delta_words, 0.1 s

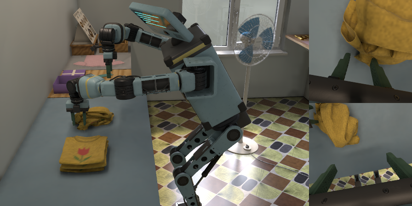R -248 598 1794, 0 100 0, -5 0 100, 110. L -396 816 1614, 0 100 -2, 100 0 4, 44. Base. Camera 853, 0 40 92, 100 0 0

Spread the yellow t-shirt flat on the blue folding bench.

R right 0 L down 8 tipaway 0 B500500500
